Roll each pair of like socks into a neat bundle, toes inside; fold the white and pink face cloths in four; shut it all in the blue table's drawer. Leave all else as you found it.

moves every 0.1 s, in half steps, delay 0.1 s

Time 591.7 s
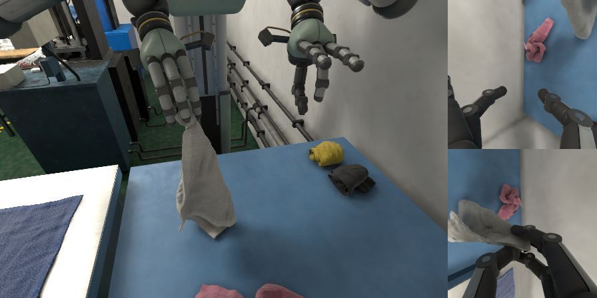C538 R480547334531567433519426435000t500498643i523492641m500514649r477490641e386512376 L537547345496567426492574567049t500534645i523397629m500468646r477398629e606515423

hold
hold
hold
hold
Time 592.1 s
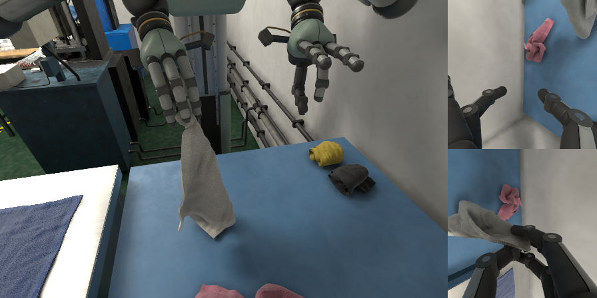C538 R480547334531567433519426435000t500498643i523492641m500514649r477490641e386512376 L537547345496567426492574567049t500534645i523397629m500468646r477398629e606515423

hold
hold
hold
hold
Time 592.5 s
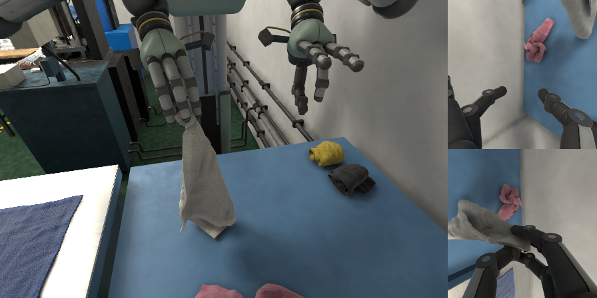C538 R480547334531567433519426435000t500498643i523492641m500514649r477490641e386512376 L537547345496567426492574567049t500534645i523397629m500468646r477398629e606515423

hold
hold
hold
hold
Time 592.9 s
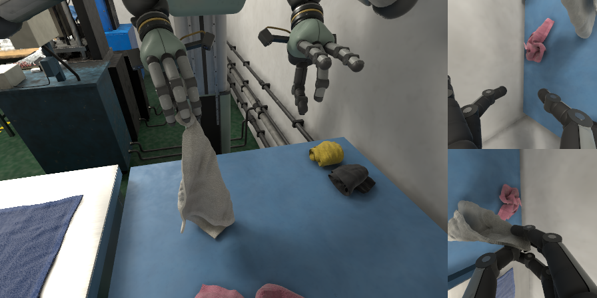C538 R480547334531567433519426435000t500498643i523492641m500514649r477490641e386512376 L537547345496567426492574567049t500534645i523397629m500468646r477398629e606515423

hold
hold
hold
hold
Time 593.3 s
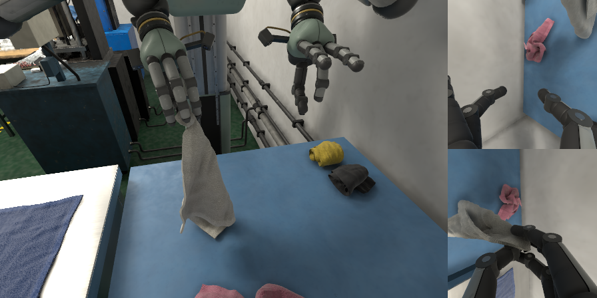C538 R480547334531567433519426435000t500498643i523492641m500514649r477490641e386512376 L537547345496567426492574567049t500534645i523397629m500468646r477398629e606515423

hold
hold
hold
hold
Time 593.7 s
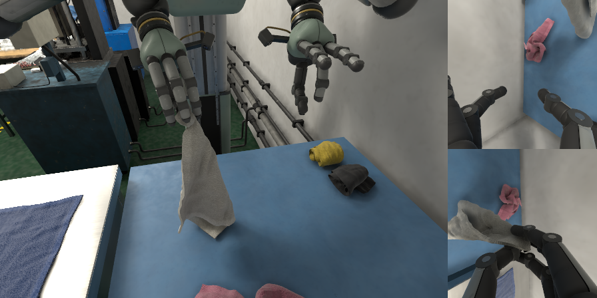C538 R480547334531567433519426435000t500498643i523492641m500514649r477490641e386512376 L537547345496567426492574567049t500534645i523397629m500468646r477398629e606515423

hold
hold
hold
hold
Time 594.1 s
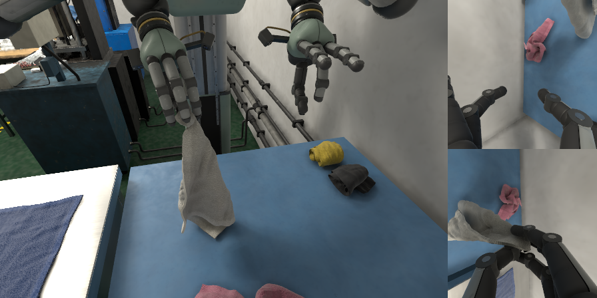C538 R480547334531567433519426435000t500498643i523492641m500514649r477490641e386512376 L537547345496567426492574567049t500534645i523397629m500468646r477398629e606515423

hold
hold
hold
hold
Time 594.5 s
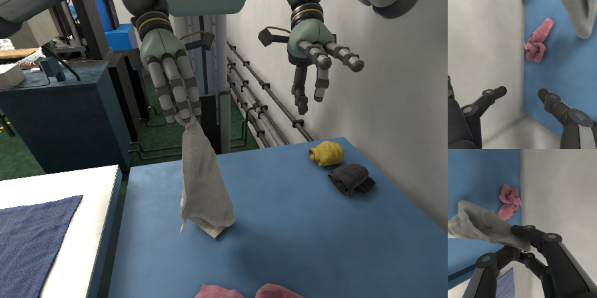C538 R480547334531567433519426435000t500498643i523492641m500514649r477490641e386512376 L537547345496567426492574567049t500534645i523397629m500468646r477398629e606515423

hold
hold
hold
hold
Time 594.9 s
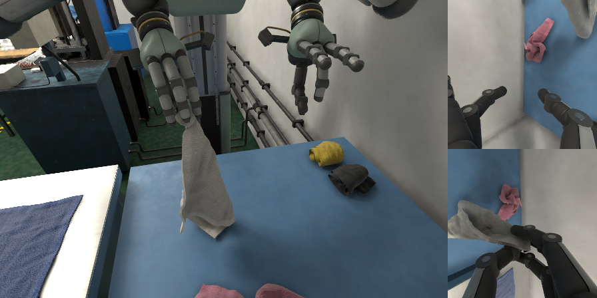C538 R480547334531567433519426435000t500498643i523492641m500514649r477490641e386512376 L537547345496567426492574567049t500534645i523397629m500468646r477398629e606515423

hold
hold
hold
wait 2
B500495500
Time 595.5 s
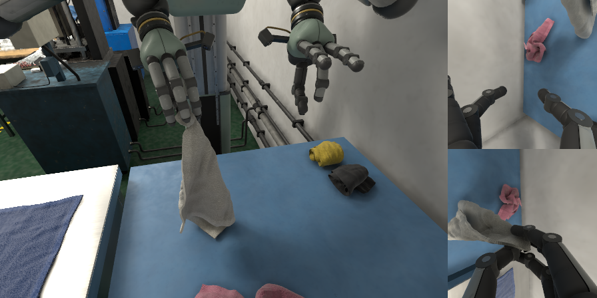C538 R480547334531567433519426435000t500498643i523492641m500514649r477490641e386512376 L537547345496567426492574567049t500534645i523397629m500468646r477398629e606515423

B500483500
B500467501
B500455501
B500451500
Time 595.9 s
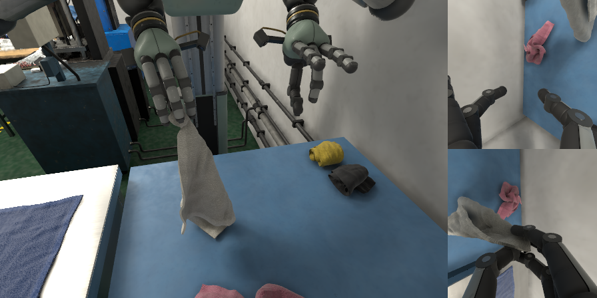C538 R473547333531567433519426435000t500498643i523492641m500514649r477490641e374512374 L530547344496567426492574567049t500534645i523397629m500468646r477398629e593515420

L485496500501500498500 B500456499
B500467500
B500485501
hold
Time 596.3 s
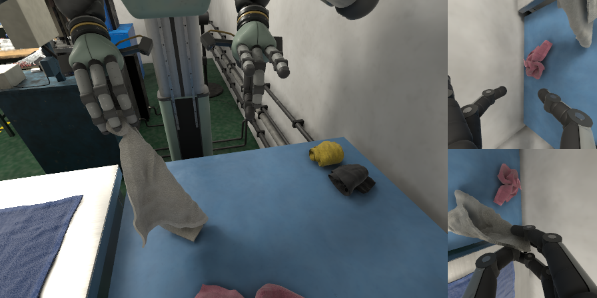C538 R451547328532567433518426435000t500498643i523492641m500514649r477490641e361512370 L507547339497567426493574567049t500534645i523397629m500468646r477398629e580515418

hold
hold
hold
hold
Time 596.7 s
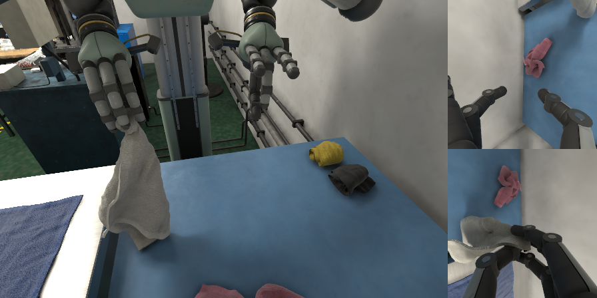C538 R457547329531567433519426435000t500498643i523492641m500514649r477490641e361512370 L514547341496567426492574567049t500534645i523397629m500468646r477398629e581515418

hold
hold
hold
hold
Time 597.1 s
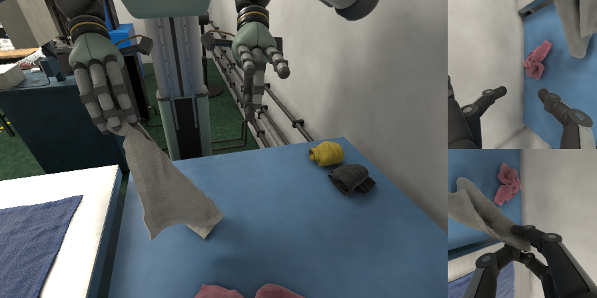C538 R454547329532567433519426435000t500498643i523492641m500514649r477490641e361512371 L510547340496567426493574567049t500534645i523397629m500468646r477398629e580515418

hold
hold
hold
hold
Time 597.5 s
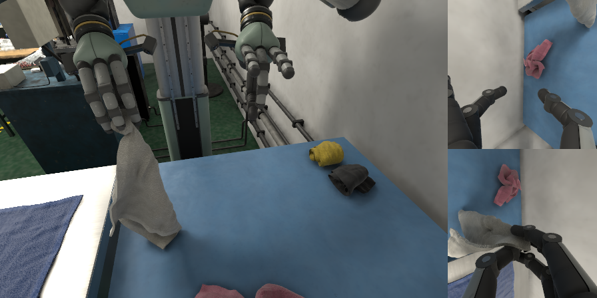C538 R455547329532567433519426435000t500498643i523492641m500514649r477490641e361512370 L511547340496567426493574567049t500534645i523397629m500468646r477398629e580515418

hold
hold
hold
hold
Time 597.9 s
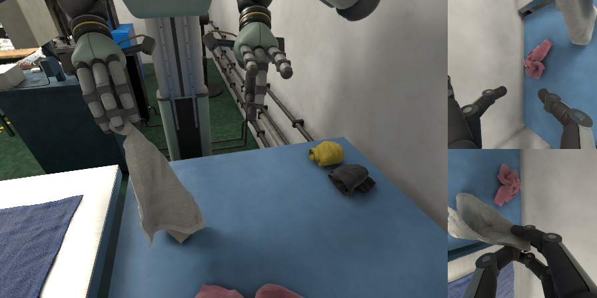C538 R455547329532567433519426435000t500498643i523492641m500514649r477490641e361512371 L511547340496567426493574567049t500534645i523397629m500468646r477398629e580515418

hold
hold
hold
hold
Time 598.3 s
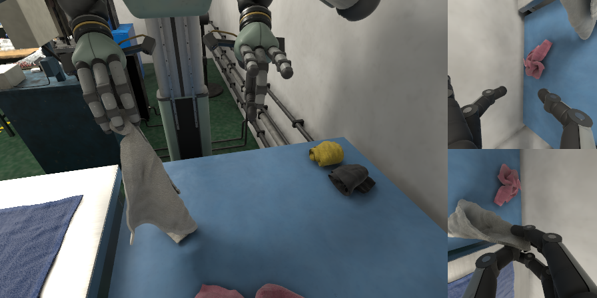C538 R455547329532567433519426435000t500498643i523492641m500514649r477490641e361512371 L511547340496567426493574567049t500534645i523397629m500468646r477398629e580515418

hold
hold
hold
hold
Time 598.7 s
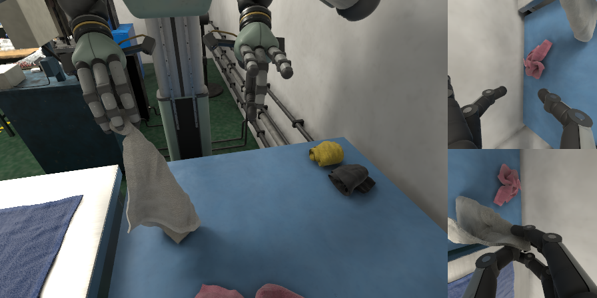C538 R455547329532567433519426435000t500498643i523492641m500514649r477490641e361512371 L511547340496567426493574567049t500534645i523397629m500468646r477398629e580515418

hold
hold
hold
hold
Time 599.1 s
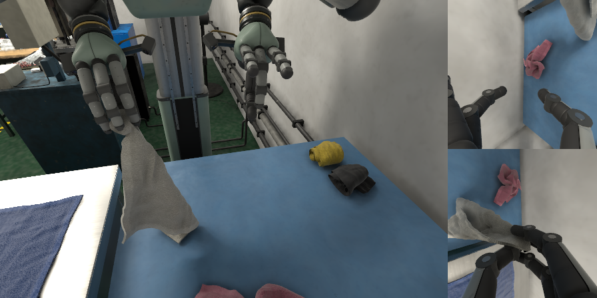C538 R455547329532567433519426435000t500498643i523492641m500514649r477490641e361512371 L511547340496567426493574567049t500534645i523397629m500468646r477398629e580515418

hold
hold
hold
hold
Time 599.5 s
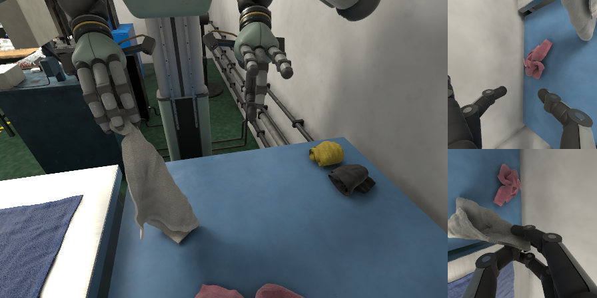C538 R455547329532567433519426435000t500498643i523492641m500514649r477490641e361512371 L511547340496567426493574567049t500534645i523397629m500468646r477398629e580515418

hold
hold
hold
hold
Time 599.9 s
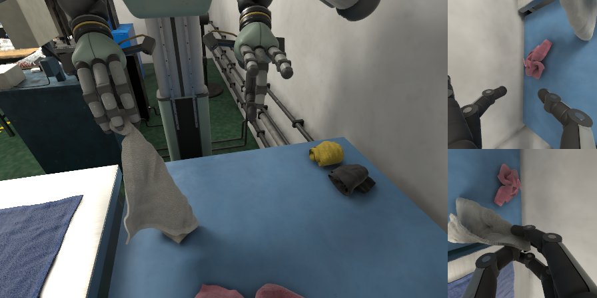C538 R455547329532567433519426435000t500498643i523492641m500514649r477490641e361512371 L511547340496567426493574567049t500534645i523397629m500468646r477398629e580515418

hold
hold
hold
hold
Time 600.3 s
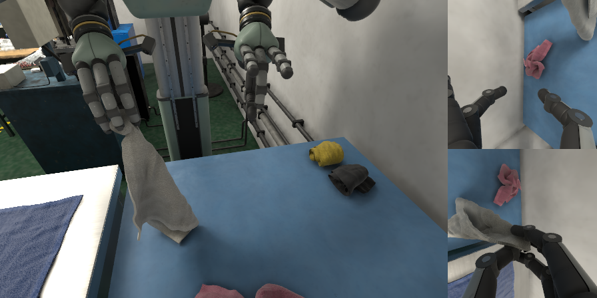C538 R455547329532567433519426435000t500498643i523492641m500514649r477490641e361512371 L511547340496567426493574567049t500534645i523397629m500468646r477398629e580515418

hold
hold
hold
hold
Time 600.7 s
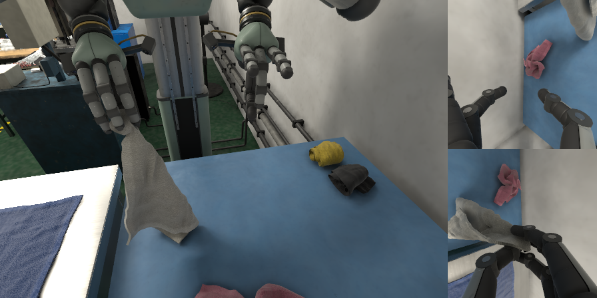C538 R455547329532567433519426435000t500498643i523492641m500514649r477490641e361512371 L511547340496567426493574567049t500534645i523397629m500468646r477398629e580515418

R501492502503500495500 L498502506502498507500
R505486503505500491500e484486504 L499506510505498512500e516494517
R507482504505500489500e481480503 L501506511505498514500e523486523
R508482502507498489500e481482503 L503504511505498514500e522488525
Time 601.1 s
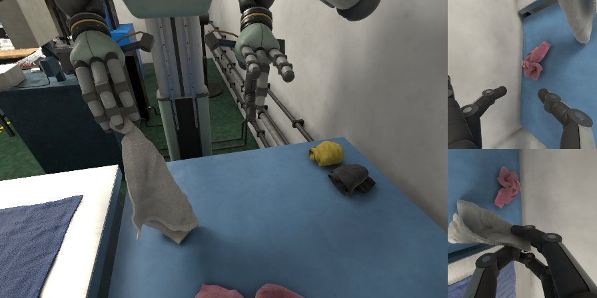C538 R455546329534567434516427434000t500498643i523492641m500514649r477490641e358510371 L511548341493569427488572569049t500534645i523397629m500468646r477398629e583514421

R508484502507498489500e484492506 L501506511506498516500e518496526
R508482502505498489500e486498507 L501508511506496516500
R506484502506500487500e489498509 L501508511505496514500
R506484502508500488500 L501506511505498514500
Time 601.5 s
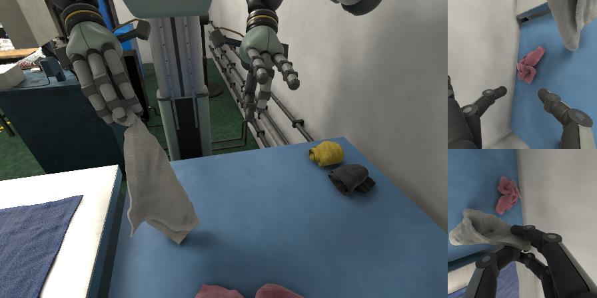C538 R457542329541567438510429430000t500498643i523492641m500514649r477490641e355508372 L511550343487570430478567571049t500534645i523397629m500468646r477398629e586513426

R508484502507498489500 L501506511504498516500
R508484502505498489500 L501506511504498516500e507512529
R506484502505500489500 L501506511507498514500e504514522
R506484502505500489500 L501508511507498514500e506508522
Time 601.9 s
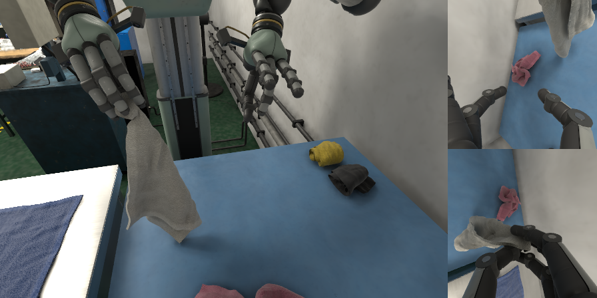C538 R459539329546566441505432427000t500498643i523492641m500514649r477490641e353508373 L512552345481571432470561573049t500534645i523397629m500468646r477398629e588515432

R506484502508498488500 L500508508505496514500e510504523
R505484503508498488500 L501508511505496514500
R506484502505500489500 L501508511507498514500
R506484502505500489500e500514506 L501508511504498516500
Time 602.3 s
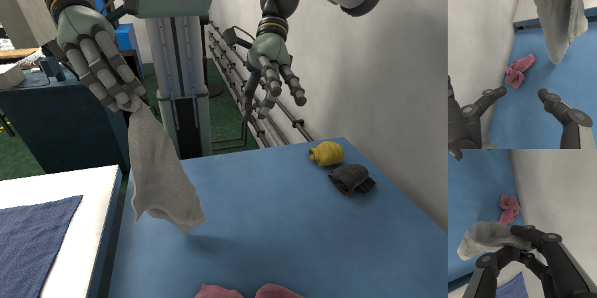C538 R461536329553565445500435424000t500498643i523492641m500514649r477490641e351508375 L512554346475572435462554575049t500534645i523397629m500468646r477398629e590515437

R506484502507498489500 L501508511504498516500
R508486502507498489500 L501506511505498514500
R506484502505500489500 L501506511507498514500
R506484502505500489500 L499508510507496514500
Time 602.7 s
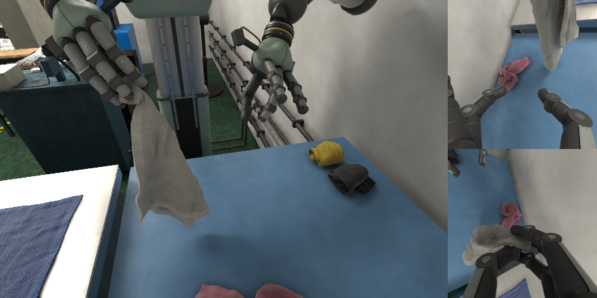C538 R463533329558563448495439421000t500498643i523492641m500514649r477490641e350510376 L512556348468571437455547576049t500534645i523397629m500468646r477398629e592515442

R506484502505500489500 L499508510505496514500
R506486502507498489500 L501508511505498514500
R508484502508498488500 L501508511504498516500
R506484502506500487500 L502508509504498516500
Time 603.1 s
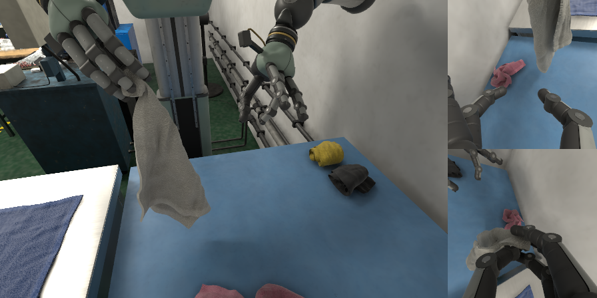C538 R464530329563560452491444418000t500498643i523492641m500514649r477490641e349510377 L512558350462570440449539577049t500534645i523397629m500468646r477398629e594515447

R506484502505500489500 L501508511505498514500
R506484502507500489500 L501506511507496514500
R506484502507498489500 L502506509507496514500
R506486502505498489500 L501508511505498514500
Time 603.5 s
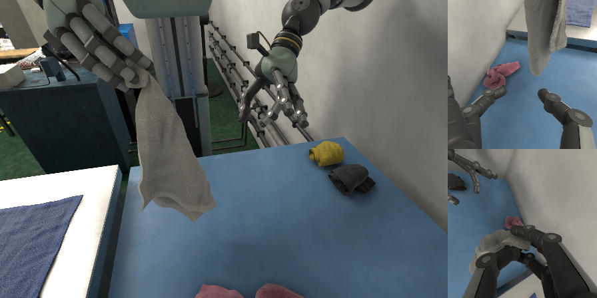C538 R466527329568557455486449415000t500498643i523492641m500514649r477490641e348511378 L513560352455568442443529577049t500534645i523397629m500468646r477398629e595514451

R506486502505500489500 L501508511504498516500
R505484503508500488500 L501510511504498516500
R505484503507498489500 L501508511505498514500
R506486502505498489500 L501508511507496514500
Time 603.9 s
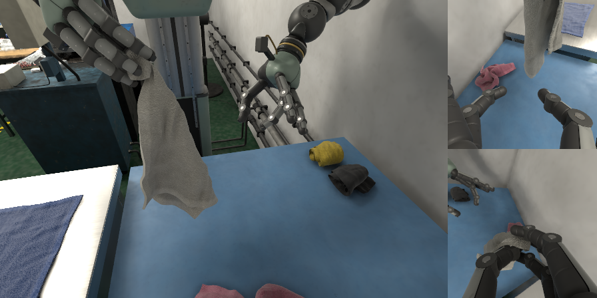C538 R468524329573553458483454413000t500498643i523492641m500514649r477490641e347512379 L513562354449565443440520577049t500534645i523397629m500468646r477398629e595513455

R506484500506500487500 L501508511507496514500
R506484502507500489500 L499508510505498514500
R506484502507500489500 L499508510505498514500
R508486502505498489500 L501508511505498514500
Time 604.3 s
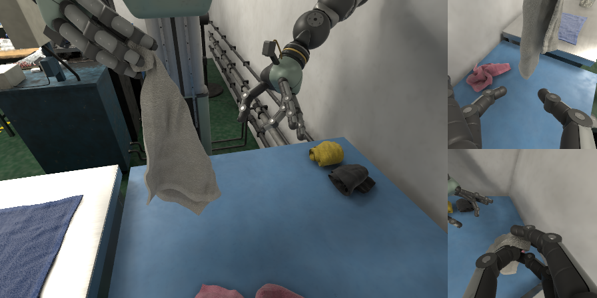C538 R469521328578549461480460411000t500498643i523492641m500514649r477490641e347513380 L513564355444561445436510576049t500534645i523397629m500468646r477398629e596513458

R505486503505498489500 L501508511504496516500
R505486503505500489500 L501508511505496514500
R501490502504500493500 L500504508504498507500
R499496502 L499500502501500502500
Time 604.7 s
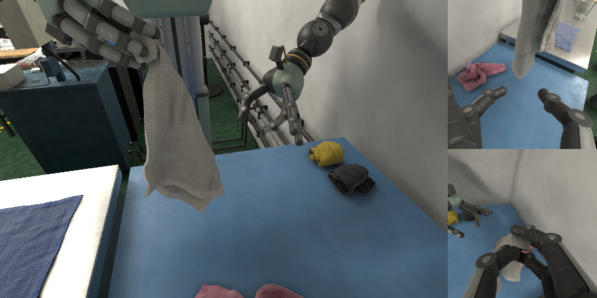C538 R471518328582544463478465409000t500498643i523492641m500514649r477490641e347514381 L514566357439558446434501575049t500534645i523397629m500468646r477398629e596513461

hold
L498498501
hold
hold
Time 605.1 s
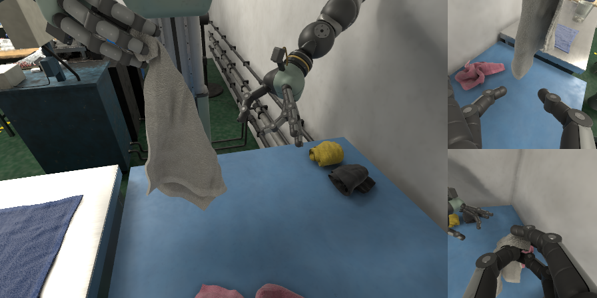C538 R471518328582544463478466409000t500498643i523492641m500514649r477490641e347514381 L514566357438557446434500575049t500534645i523397629m500468646r477398629e596513461

R497498503 L497498503
L495498503
R497500503 L495500503
hold
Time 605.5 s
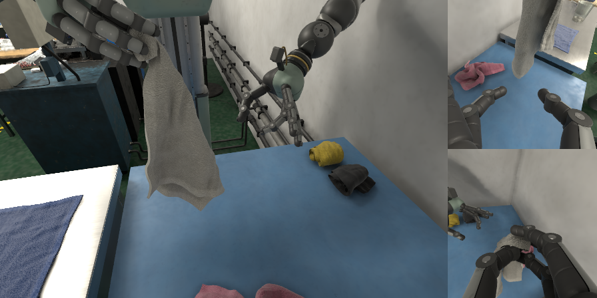C538 R471518328582544463478466409000t500498643i523492641m500514649r477490641e347514381 L513566357438557446434500575049t500534645i523397629m500468646r477398629e596513461

R497498503
hold
hold
hold
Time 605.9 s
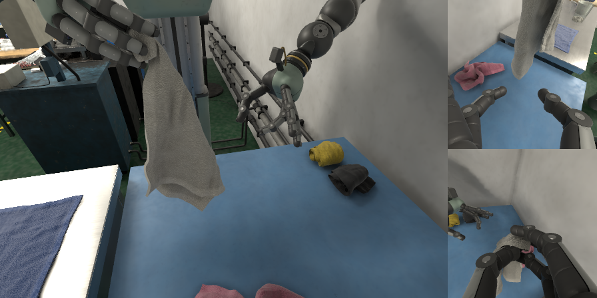C538 R471518329582544463478466409000t500498643i523492641m500514649r477490641e347514381 L513566357438557446434500575049t500534645i523397629m500468646r477398629e596513461

hold
hold
hold
hold
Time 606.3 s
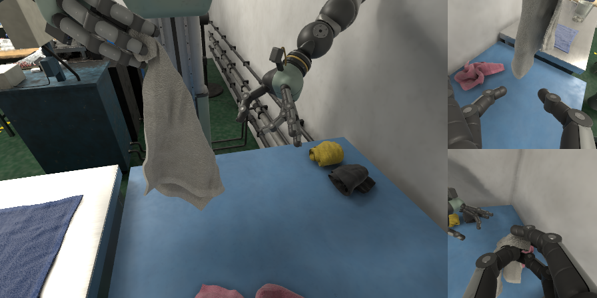C538 R471518329582544463478466409000t500498643i523492641m500514649r477490641e347514381 L513566357438557446434500575049t500534645i523397629m500468646r477398629e596513461

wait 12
L495498503
L484496500499502502500t500496500m500503500
L472494497497502503500t500495500m500505500
L469492494497502503500
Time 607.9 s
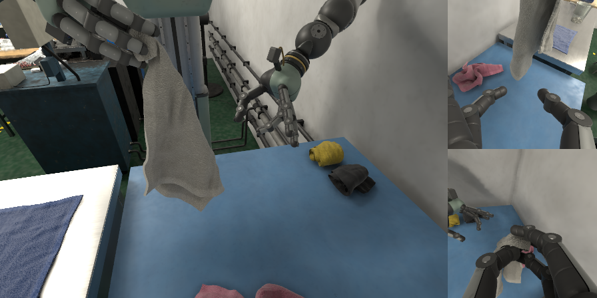C538 R471518329582544463478466409000t500498643i523492641m500514649r477490641e347514381 L510565357437556446435500576045t500532645i523397629m500470646r477398629e595515459

L467492493497502503500t500495500m500505500
L467494493497502503500t500497500
L466494495497502503500t500490497i500504503m500515496r500503503
L466492495497500503500t500498500i500501500m500501500r500499500
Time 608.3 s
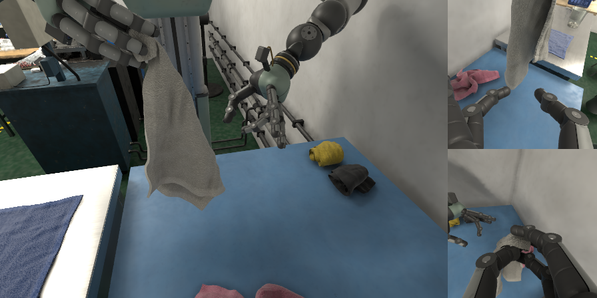C538 R471518328582544463478466409000t500498643i523492641m500514649r477490641e347514381 L503564355435553446436499577033t500527645i523398629m500476646r477398629e593520456

L466492495497500503500t500493499i500502502m500510498r500502502
L466494495497502503500t500503501i500498498m500494502r500499499
L466494495497502503500
L467494493495502503500r500497497
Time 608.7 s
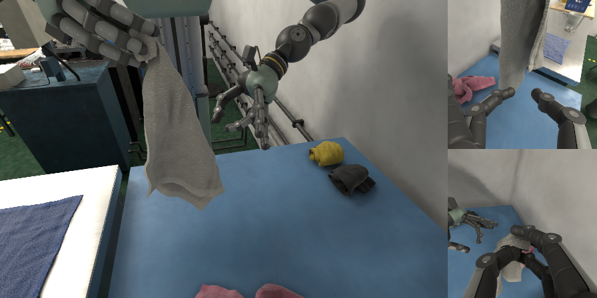C538 R471518329582544463478466409000t500498643i523492641m500514649r477490641e347514381 L496563353433551446437499577029t500525644i523399630m500478646r477400632e590524453

L467492493495502503500i500499499e487514480
L466492495497502503500
L466494495497502503500r500496496
L469502494
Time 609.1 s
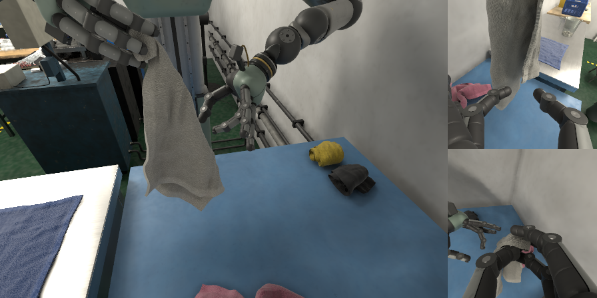C538 R471518328582544463478466409000t500498643i523492641m500514649r477490641e347514381 L488562351431548445438500578034t500527645i523398629m500475646r477400632e587528449

L472506488r500497497
L473510484
L476512483499500502500
L477514485r500497498
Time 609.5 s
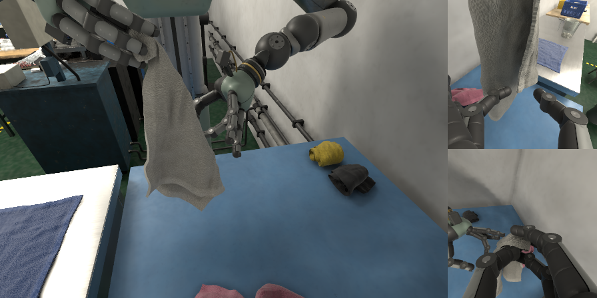C538 R470518328582544463478466409000t500498643i523492641m500514649r477490641e347514381 L483564348431547445438500579034t500527645i523398629m500475646r477400632e582533445

L477516485
L475516485r500497497
L477514485
L486506492r500499499
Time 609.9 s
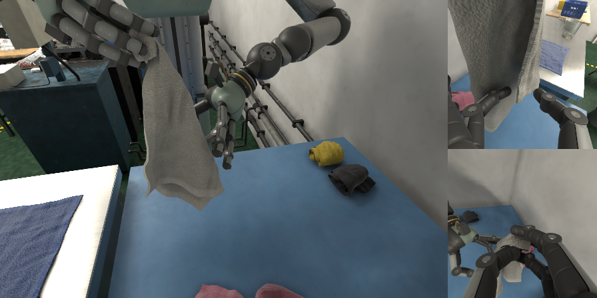C538 R470518328582544463478466409000t500498643i523492641m500514649r477490641e347514381 L478568344430547445438500579034t500527645i523398629m500475646r477398629e578537441

L496500499
hold
hold
hold
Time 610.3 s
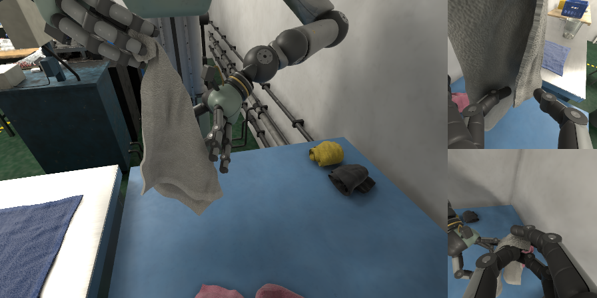C538 R470518329582544463478466409000t500498643i523492641m500514649r477490641e347514381 L477568343430547445438500578034t500527645i523398629m500475647r477397629e577537441

hold
hold
L502498501
hold
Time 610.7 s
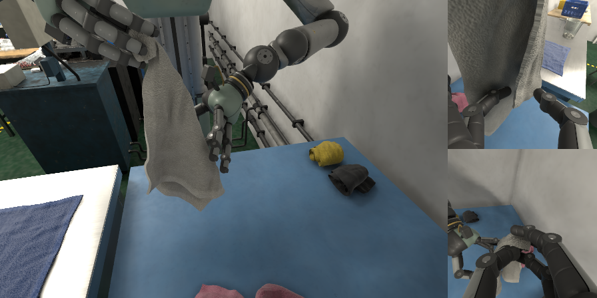C538 R470518328582544463478466409000t500498643i523492641m500514649r477490641e347514381 L477568343430547445438500578034t500527645i523398629m500475647r477397629e577537441

hold
hold
hold
hold
